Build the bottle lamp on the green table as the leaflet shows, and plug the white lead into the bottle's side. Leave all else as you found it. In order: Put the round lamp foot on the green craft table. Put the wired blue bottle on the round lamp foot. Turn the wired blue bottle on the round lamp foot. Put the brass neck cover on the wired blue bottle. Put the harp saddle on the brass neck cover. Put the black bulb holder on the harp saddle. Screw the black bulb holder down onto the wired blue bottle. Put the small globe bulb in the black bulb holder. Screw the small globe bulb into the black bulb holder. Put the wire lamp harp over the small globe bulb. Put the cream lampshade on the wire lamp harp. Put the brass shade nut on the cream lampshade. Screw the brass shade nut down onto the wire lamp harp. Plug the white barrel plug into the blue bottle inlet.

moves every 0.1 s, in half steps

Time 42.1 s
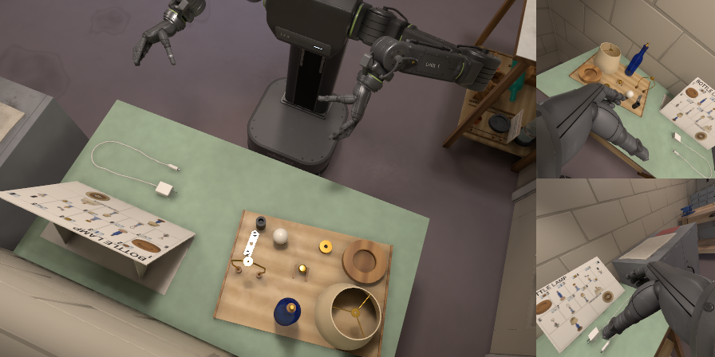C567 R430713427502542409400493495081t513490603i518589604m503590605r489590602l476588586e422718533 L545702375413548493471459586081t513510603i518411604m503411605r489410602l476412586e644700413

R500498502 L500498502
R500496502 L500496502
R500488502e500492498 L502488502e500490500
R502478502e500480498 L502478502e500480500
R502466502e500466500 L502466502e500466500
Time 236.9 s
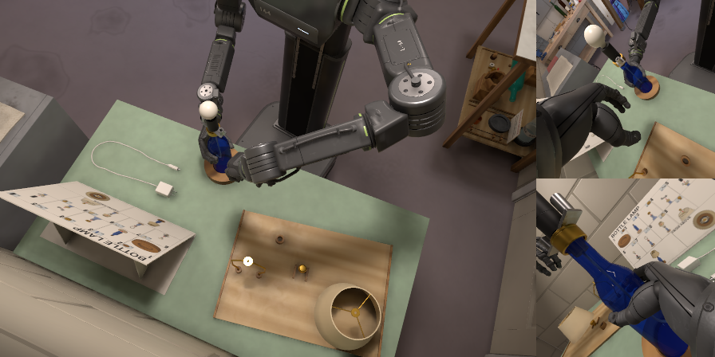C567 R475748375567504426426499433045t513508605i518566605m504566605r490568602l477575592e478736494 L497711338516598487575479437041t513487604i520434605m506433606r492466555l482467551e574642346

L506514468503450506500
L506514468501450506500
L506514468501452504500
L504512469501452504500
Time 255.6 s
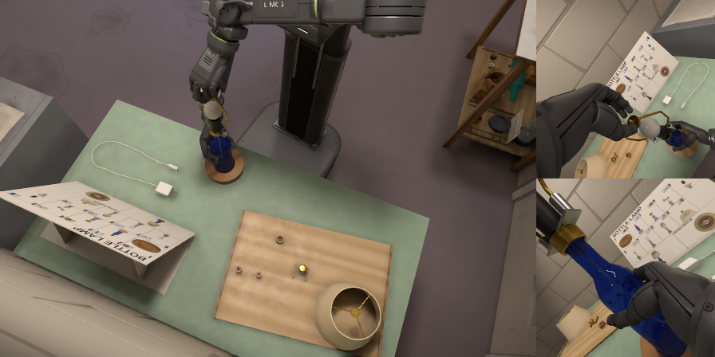C567 R476748375567506426426497433051t514504605i518568605m504568606r490569602l477576591e479736494 L474678377503600501566497575020t512477605i520444605m505444606r492466555l482468550e554607368

Rt499500500i500502500m500502500r500502500l500503499
Rt499499500i500503500m500503500r500504500l500503499
Rt499491500i500513499m500512499r500511500l500507497
Rt499486498i500515499m500515499r500513500l500507496
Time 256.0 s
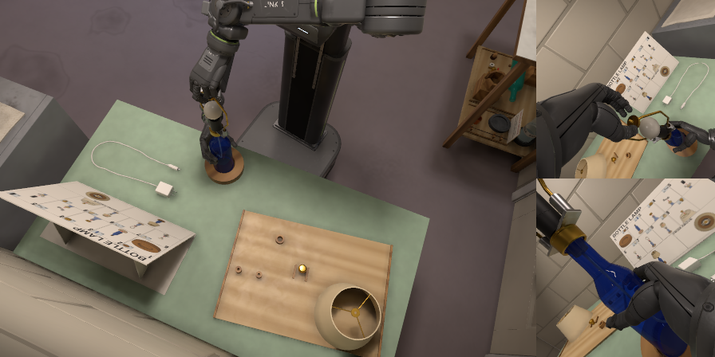C567 R476748375567506426426497433065t513499605i518577605m504575605r490577603l477582589e479736494 L474678377503600501566497575022t512478605i520443605m505443606r492466555l482468550e554607368

Rt499486497i500511500l500505498
Rt500494499m499505500l499501499
Rt500501501
Rt500505502
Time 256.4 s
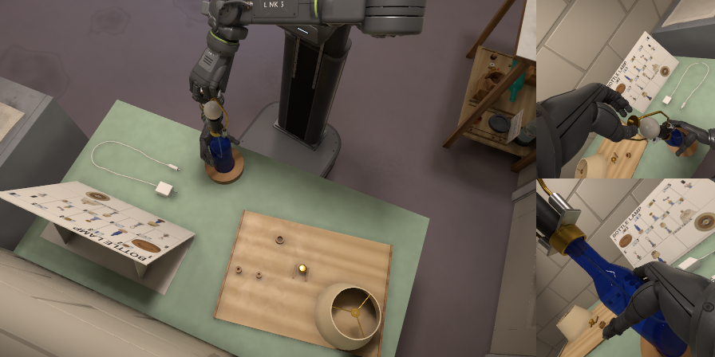C567 R476748375567506426426497433081t512491604i518584605m503583605r489584602l476583588e479736494 L474678377503600501566497575022t512478605i520443605m505443606r492466555l482468550e554607368

Rt500505501l500499501 L502484502
L502460500
L516456485500496500500t500506500i500494500m500495500
Rl500501500 L536474461500490500500t500508500i500492500m500492500
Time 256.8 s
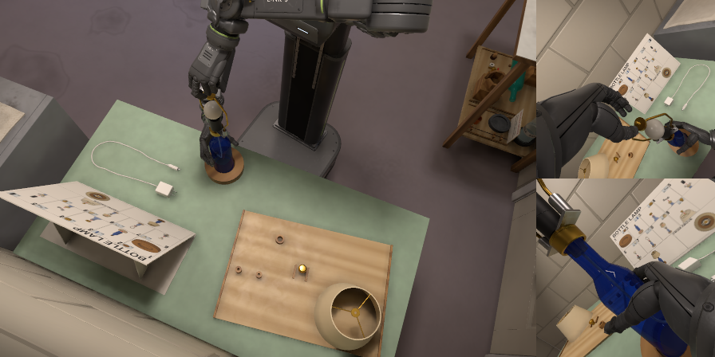C567 R476748375567505426426497433076t512495604i518584606m503583605r489584602l476583589e479736494 L475673376503600501565497576027t512480605i520440605m506441606r492466555l482468550e557606368

L558506437500482500500e557510479
L570532418500478500500e564520472
L579548410500476500500e568528469
L581556408498476500500e569534467
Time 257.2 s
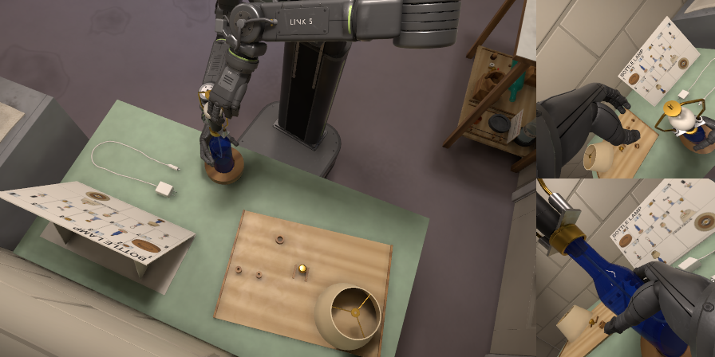C567 R476748375567506426426497433076t512495604i518584606m503583605r489584602l476583589e479736494 L485677365503600501557497582038t512486605i520435605m506435606r492466555l482468550e567609364

L583558408498476500500e570538469
L583558408498474500500e568542469
L583556408500474500500e571558465
L582556406498474500500e573568464
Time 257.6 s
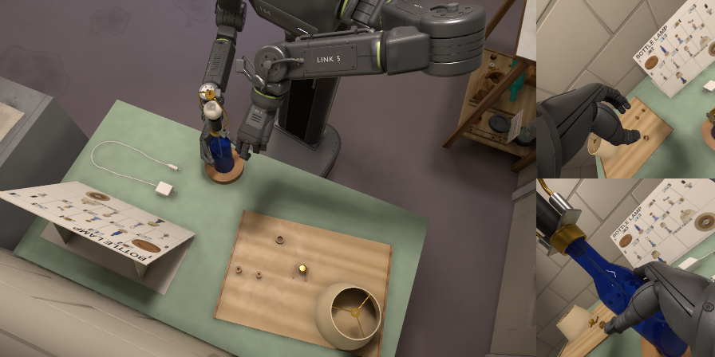C567 R476748375567506426426497433076t512495604i518584606m503583605r489584602l476583589e479736494 L500688347502600502543498590038t512486605i520435605m506435606r492466555l482468550e579616359

L582558406498474500500
L580558406498476500500e571574475
L583558408498476500500e568576482
L583558408498476500500e567582486
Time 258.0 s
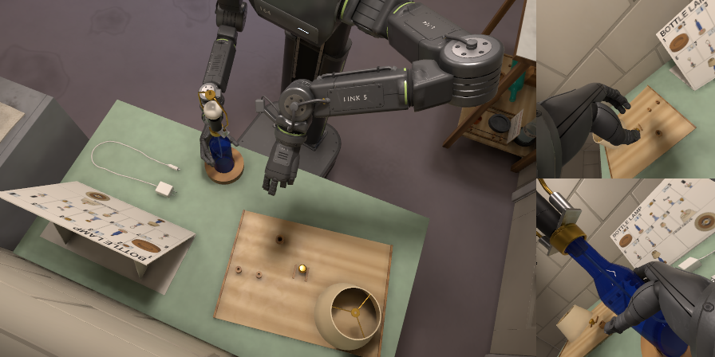C567 R476748375567506426426497433076t512495604i518584606m503583605r489584602l476583589e479736494 L511696333501600502531498595038t512486605i520435605m506435606r492466555l482468550e591628354

L583558408498474500500e559580491
L582556406498474500500e556578496
L582556406498474498500e549570499
L580556406498474498500e541568501
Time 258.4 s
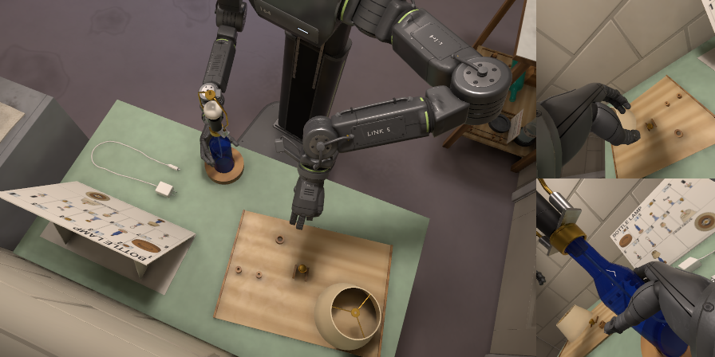C567 R476748375567506426426497433076t512495604i518584606m503583605r489584602l476583589e479736494 L527707315501600502515498599038t512486605i520435605m506435606r492466555l482468550e601641353

L581556408498474498500e533560502
L581556408498474500500e527554503
L580556406498476500500e521550502
L580556406498476500500e508538499
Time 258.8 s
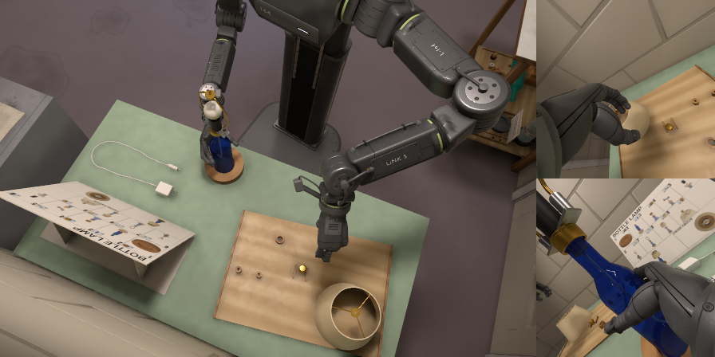C567 R477748375567506426426497433076t512495604i518584606m503583605r489584602l476583589e479736494 L540717299500600502501498600038t512486605i520435605m506435606r492466555l482468550e606651354

L580556406498474500500
L580554406498474500500
L579554406496474501500e484532489
L579554406496476501500e477534486
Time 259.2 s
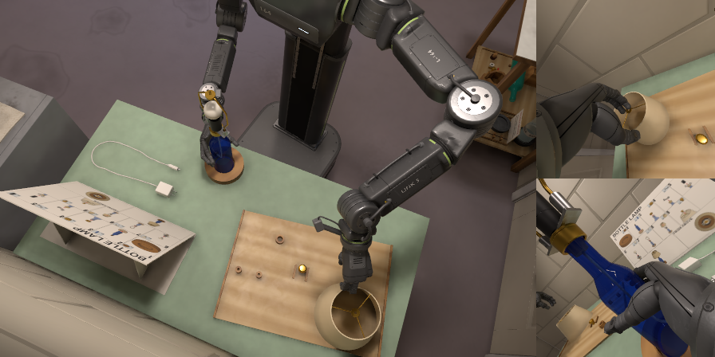C567 R477748375567506426426497433076t512495604i518584606m503583605r489584602l476583589e479736494 L554727283500600501486499599038t512486605i520435605m506435606r492466555l482468550e606656353

L575552409496476501500
L572550414498478500500
L560540428498480500500
L545530445496486501500
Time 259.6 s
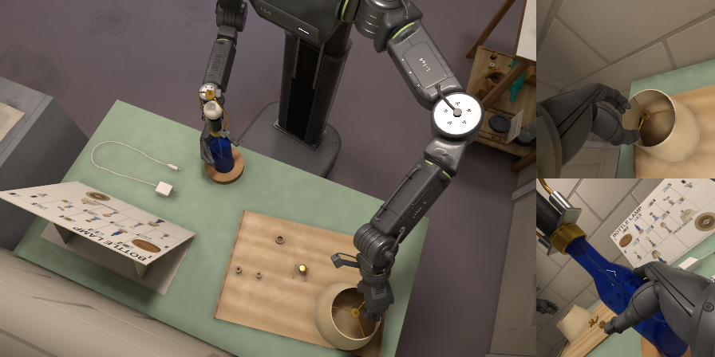C567 R477748374567506426426497433076t512495604i518584606m503583605r489584602l476583589e479736494 L566735269500600502474498597038t512486605i520435605m506435606r492466555l482468550e600661350

L526516465496490501500
hold
hold
L498498500
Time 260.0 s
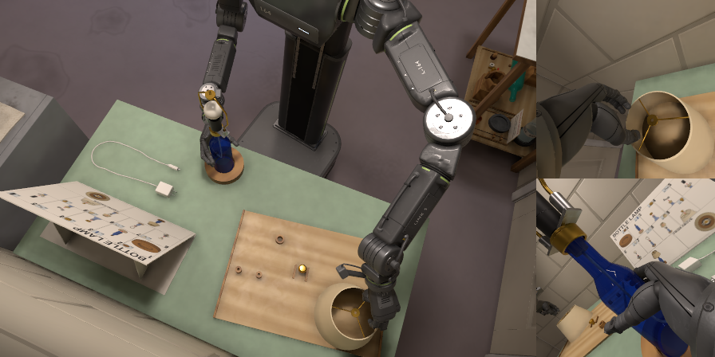C567 R477748375567506426426497433076t512495604i518584606m503583605r489584602l476583589e479736494 L569737266500600500471500596038t512486605i520435605m506435606r492466555l482468550e597663349

hold
hold
L488518500
L477536498
L473552495
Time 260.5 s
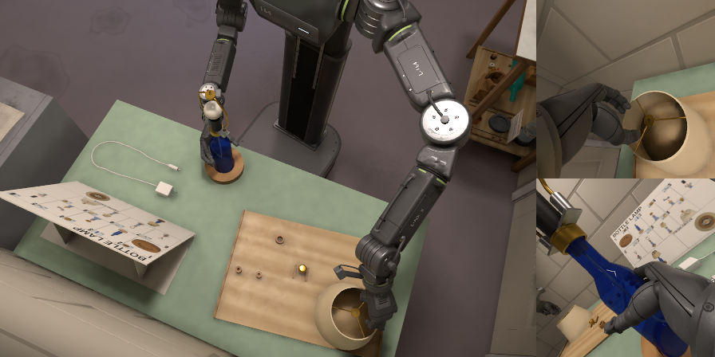C567 R477748375567506426426497433076t512495604i518584606m503583605r489584602l476583589e479736494 L567740265500600500471500596038t512486605i520435605m506435606r492466555l482468550e595665348

L473556495
L481550497
L490540500
L496524503
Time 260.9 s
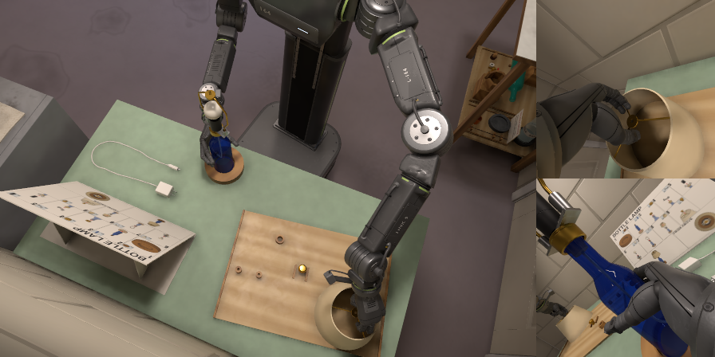C567 R476748374567506426426497433076t512495604i518584606m503583605r489584602l476583589e479736494 L564748264500600500471500596038t512486605i520435605m506435606r492466555l482468550e589670347

hold
hold
Lt500496500i500502500m500503500
Lt500494500i500508500m500506500
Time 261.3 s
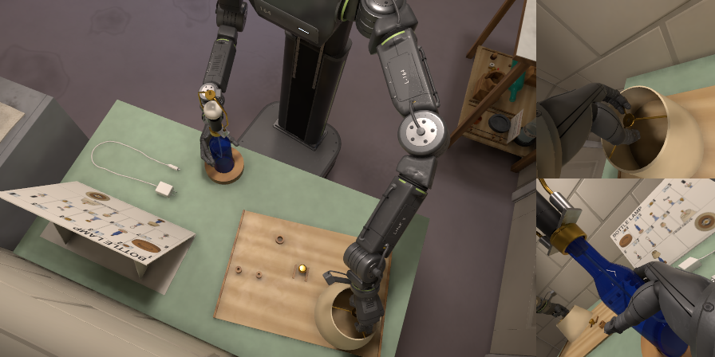C567 R477748375567506426426497433076t512495604i518584606m503583605r489584602l476583589e479736494 L564750264500600500471500596037t512485605i520436605m505435606r492466555l482468550e588671347

Lt500494500i500510500
Lt500495500i500505500m500506500
Lt501500500i500502500
Lt501496499m500502499r500500499l500500499
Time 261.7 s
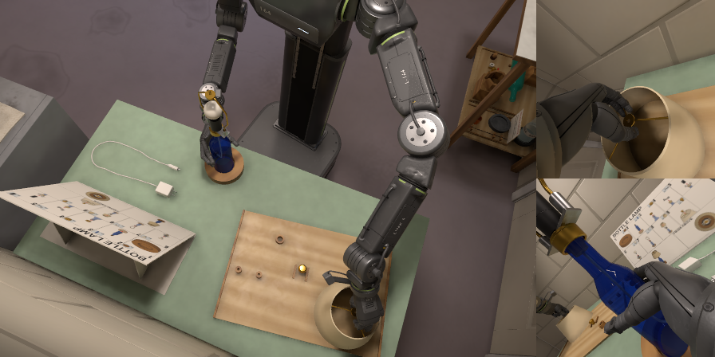C567 R477748374567506426426497433076t512495604i518584606m503583605r489584602l476583589e479736494 L564750264500600500471500596025t513480605i520443605m505443606r492466555l482468550e588671347

Lt501493498i499502499m500502498r500500497l501500498
Lt500491498i499504499m500503498
Lt500496500i500503500m500502500l501500498
Lt500498500r500500498l500500498
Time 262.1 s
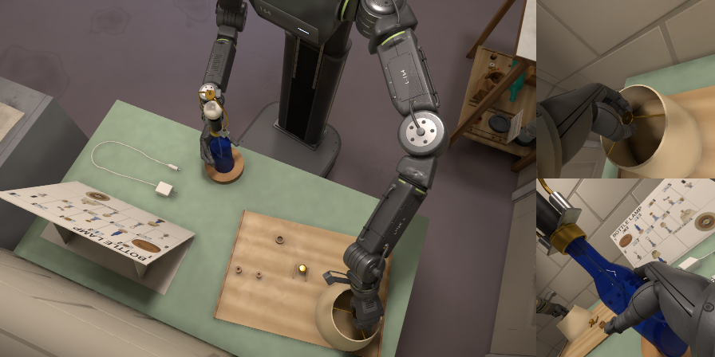C567 R477748374567506426426497433076t512495604i518584606m503583605r489584602l476583589e479736494 L564750264500600500471500596017t513475604i520445605m505445604r492466553l483468548e588671347

Lt500499500i500501500r500500498
Lt500497500i500502500m500502500l500499499
Lt500497499r500499498l500499499
L501488504t500496499i500502499m500503499
L500472502i500502499l500499499e504482497
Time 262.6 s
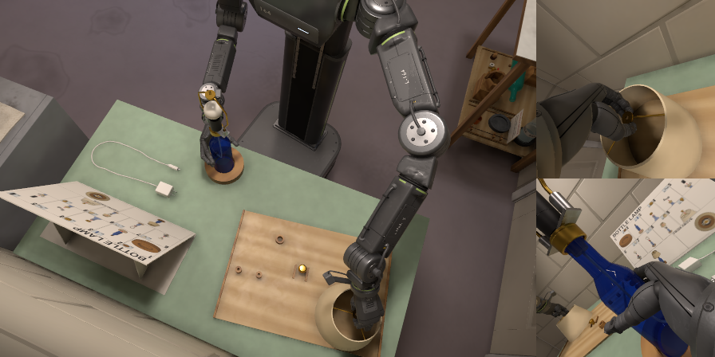C567 R476748374567506426426497433076t512495604i518584606m503583605r489584602l476583589e479736494 L564750264500600500471500596014t513473604i520447605m505446604r492465550l482466546e588671347

L502448500500502500500t500498500m500502500
L507424493500506500500
L514402485500510500500r500500501
L519382480500514500500l500500501
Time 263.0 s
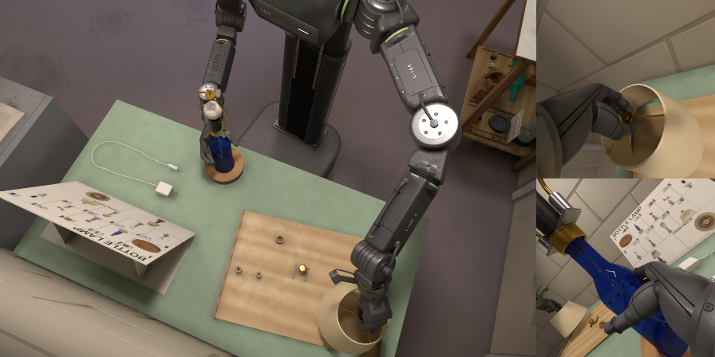C567 R476748374567506426426497433076t512495604i518584606m503583605r489584602l476583589e479736495 L565737262500600500475500597014t513473604i520447605m505447605r492465550l482466545e592666347

L518370478500514500500t500499500
L517362481500514500500i500501501r500500501l500501501e521452506
L514360485500514500500l501501501e518452507
L510358490500516500500t501499500m501500500r500501502l501501501e514450508
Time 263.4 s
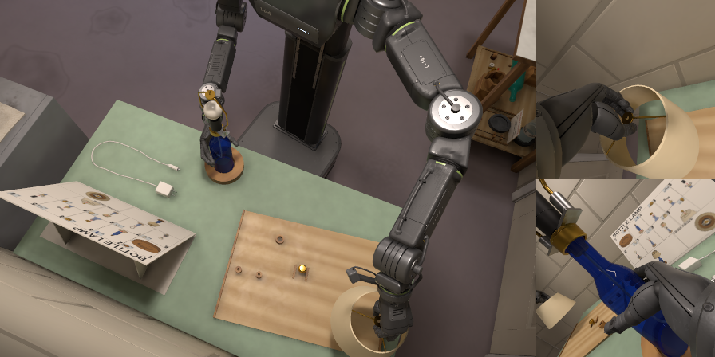C567 R477748374567506426426497433076t512495604i518584606m503583605r489584602l476583589e479736494 L568715258500600500483500598014t512474604i520447606m505447605r492465551l482467547e596658349

L507358495500518500500t501500500l500500501e509452506
L502358502500520500500l500500501
L497358505500520500500m499500500r500500501l500500501
L496358509500520500500
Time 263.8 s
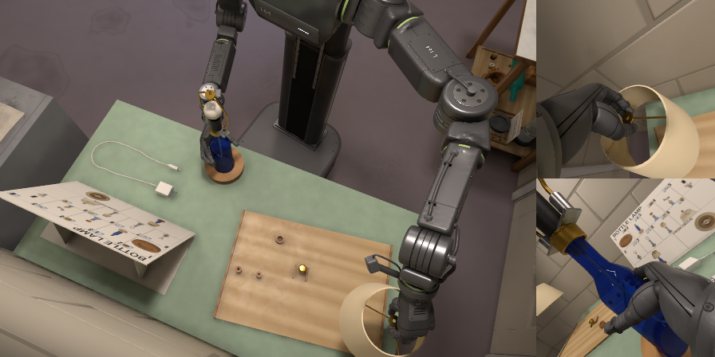C567 R477748374567506426426497433076t512495604i518584606m503583605r489584602l476583589e479736494 L569692258500600500494500600015t513475604i520447606m505447605r492466553l482467548e599650350

L496358509500518498500i499500500l500500501
L496358509500518498500r500500501
L494358511500518500500e468446502
L492358514500516500500e458442502
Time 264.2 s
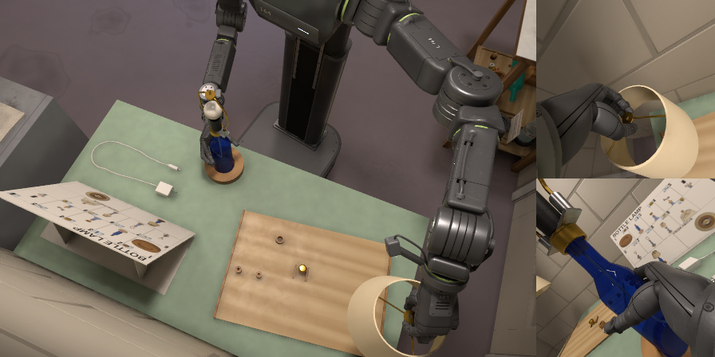C567 R477748374567506426426497433076t512495604i518584606m503583605r489584602l476583589e479736494 L568669259500600501504499600015t513475604i520447606m505447605r492466554l482467549e596643351

L486362521498516500500t500499500e460442505
L474368535498516500500e467444508
L459382556500518500500e489446518
L443404577500520500500e515448528
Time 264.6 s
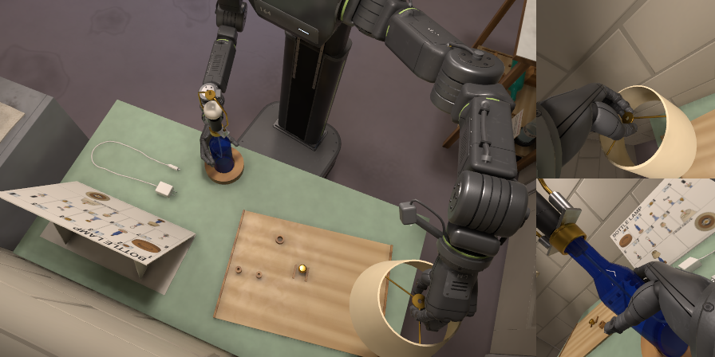C567 R476748374567506426426497433076t512495604i518584606m503583605r489584602l476583589e479736494 L563648264499600500514500599015t513475605i520447606m505447605r492466554l482467549e591633352

L430432594500522498500e537452536
L422462606500524500500t499500499e547462536
L416482611502524500500e545476533
L415494613502520500500e538482528
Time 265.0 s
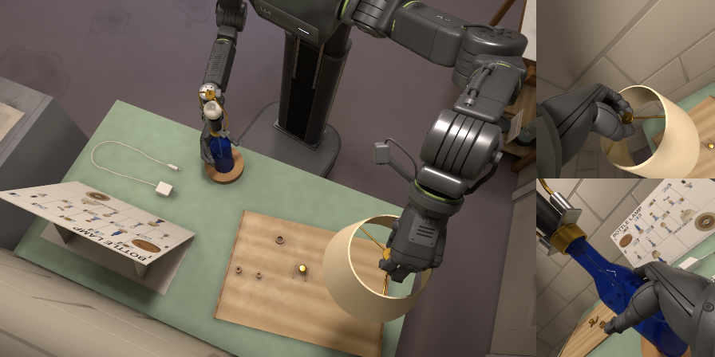C567 R477748375567506426426497433076t512495604i518584606m503583605r489584602l476583589e479736494 L550641281500600499527501596015t512475604i520447606m505447605r492466554l482467549e598626358

L413500613502518500500e527480526
L411502616502518502500e520480523
L412502618502518502500
L414500617502518502500
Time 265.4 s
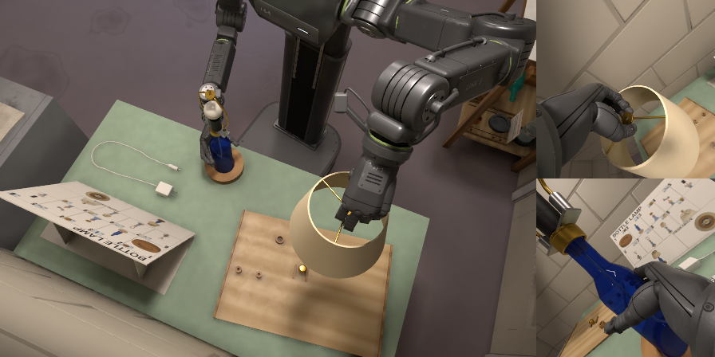C567 R476748375567506426426497433076t512495604i518584606m503583605r489584602l476583589e479736494 L536641299500600499536501593016t512475604i520447606m505447605r492466554l482467549e602623362

L413500615502518502500
L413502613502518502500e485478507
L411502614502518500500e479472508
L411502616502518500500e471468509
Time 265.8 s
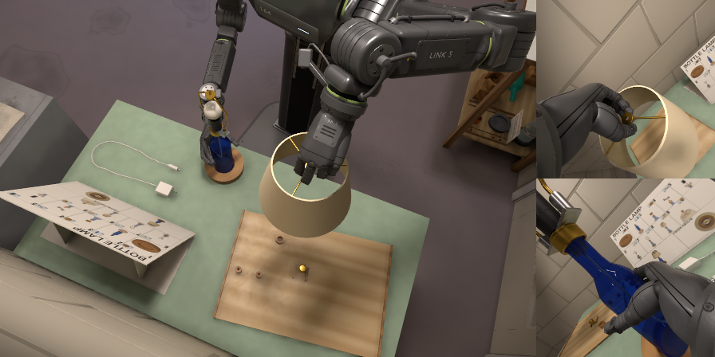C567 R477748374567506426426497433076t512495604i518584606m503583605r489584602l476583589e479736494 L522641317500600499546500589016t512475604i520447606m505447605r492466554l482467549e601619364

L411500616502518500500e466458514
L411500616502516502500e459450522
L411500616500516502500e453450523
L411502616500518502500e447454520
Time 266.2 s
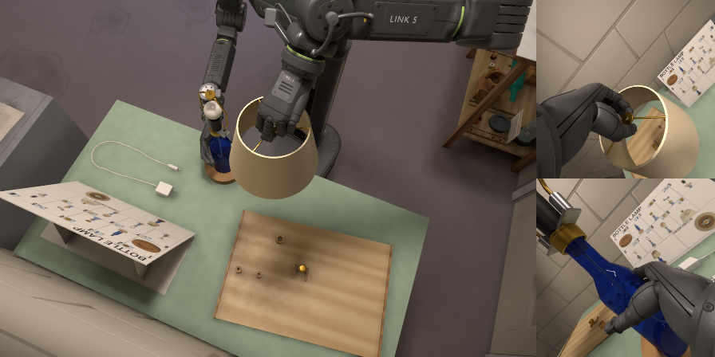C567 R476748375567506426426497433076t512495604i518584606m503583605r489584602l476583589e479736494 L507641336500600499554501584016t512475604i520447606m505447605r492466554l482467549e595612367

L411502616502518502500e442458517
L413502615502518502500e436460516
L413502615502518502500e430462519
L413502615502518500500e425464522
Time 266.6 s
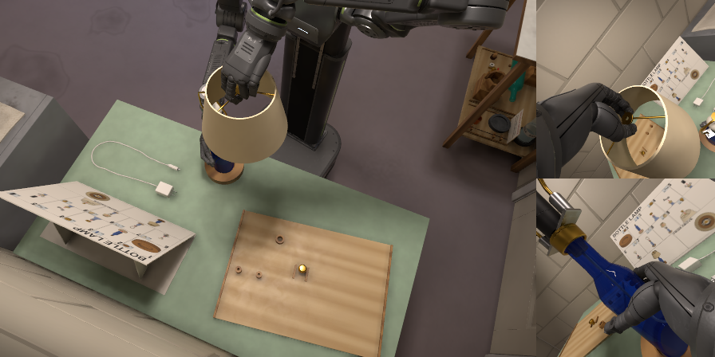C567 R476748375567506426426497433076t512495604i518584606m503583605r489584602l476583589e479736494 L493641354500600499562500578016t512475604i520447606m505447605r492466554l482467549e585605370

L413500615502518502500e421466525
L413500613502518502500e418470527
L419508604502516502500e421476526
L433524589500514502500
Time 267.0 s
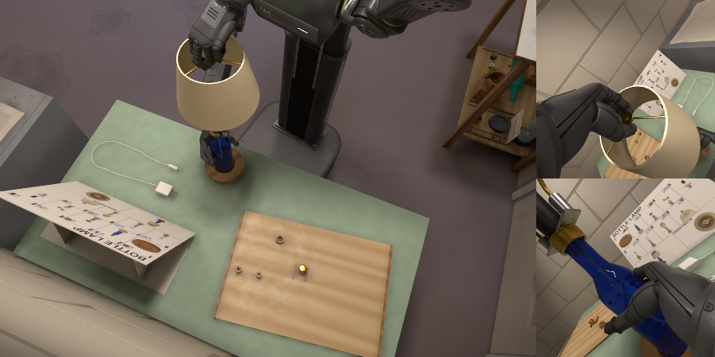C567 R476748375567506426426497433076t512495604i518584606m503583605r489584602l476583589e479736494 L479641372500600500569500572016t512475604i520447606m505447605r492466554l482467549e572599375

L453544564
L474564537
L491578516
L499584506502502500500
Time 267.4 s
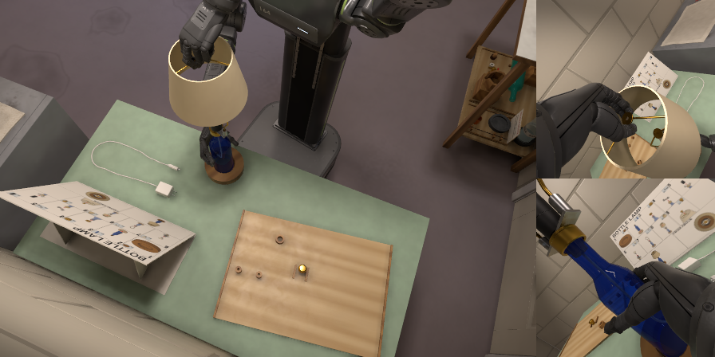C567 R476748375567506426426497433076t512495604i518584606m503583605r489584602l476583589e479736494 L474650378500600499571500570016t512475604i520447606m505447605r492466554l482467549e564599375

L502586502
L502586502
L503584504
L503580504
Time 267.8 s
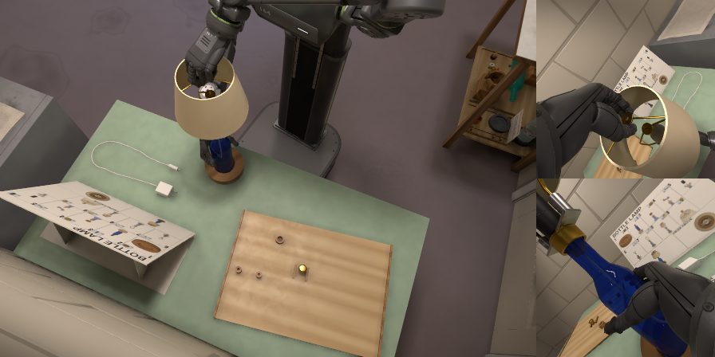C567 R476748375567506426426497433076t512495604i518584606m503583605r489584602l476583589e479736494 L474666378500600500572500570016t512475604i520447606m505447605r492466554l482467549e561602372

L503570504
L502554502
L502536502
hold
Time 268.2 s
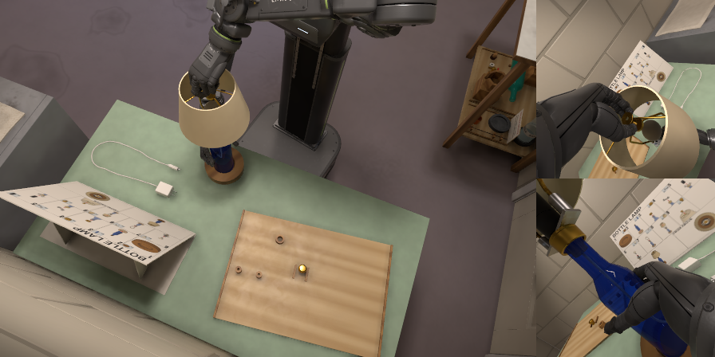C567 R476748375567506426426497433076t512495604i518584606m503583605r489584602l476583589e479736494 L474675378500600500572500570016t512475604i520447606m505447605r492466554l482467549e558604370

hold
hold
hold
hold
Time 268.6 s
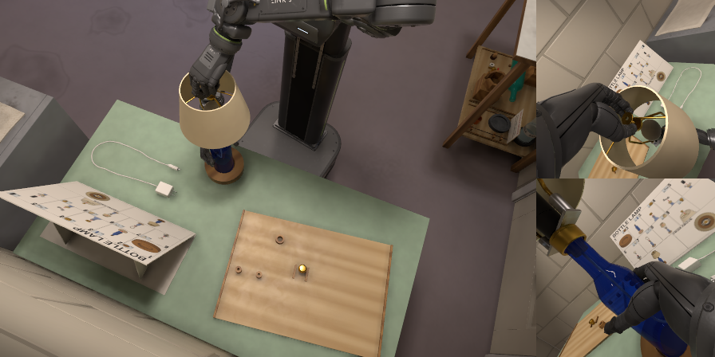C567 R476748375567506426426497433076t512495604i518584606m503583605r489584602l476583589e479736494 L474676378500600500572500570016t512475604i520447606m505447605r492466554l482467549e558604370

hold
L502500502
hold
hold
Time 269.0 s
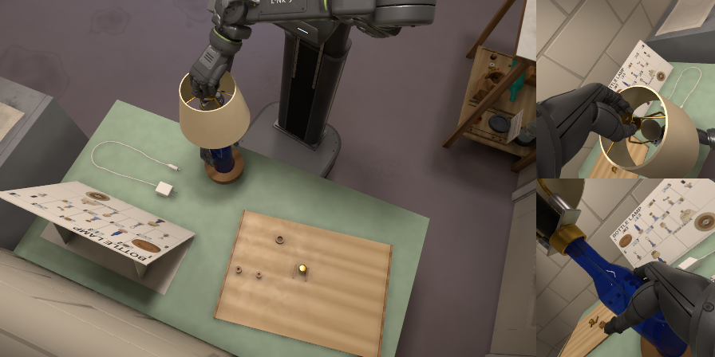C567 R476748375567506426426497433076t512495604i518584606m503583605r489584602l476583589e479736494 L474676378500600500572500570016t512475604i520447606m505447605r492466554l482467549e558604370

hold
L502502502
L504506501
L504508501
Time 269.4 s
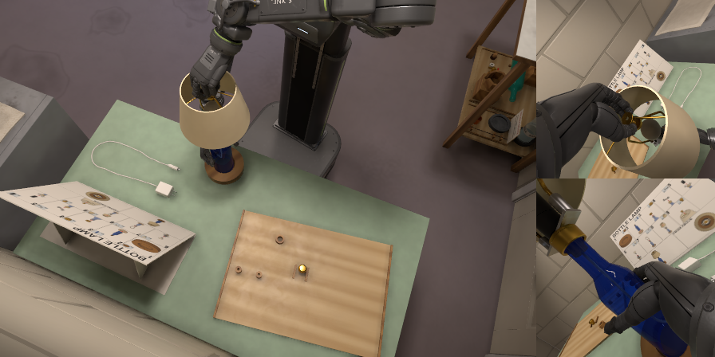C567 R476748375567506426426497433076t512495604i518584606m503583605r489584602l476583589e479736494 L474677378500600500572500570016t512475604i520447606m505447605r492466554l482467549e558604370

L505508503
L503508504
L502508502
hold
